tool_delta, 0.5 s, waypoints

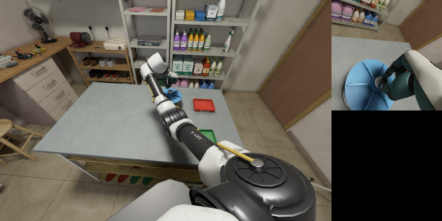R 28 454 652, 0 100 0, 73 0 69, 2, tips 18 34 124, 16 57 125, 7 45 62, -11 43 56, -22 42 51. Base. Head -33 45. Camera 1460, 1 73 69, 100 -2 0

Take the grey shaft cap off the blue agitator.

R499500500500500500498t505538480i508463477m500500500r500500500l500500501 B489485593
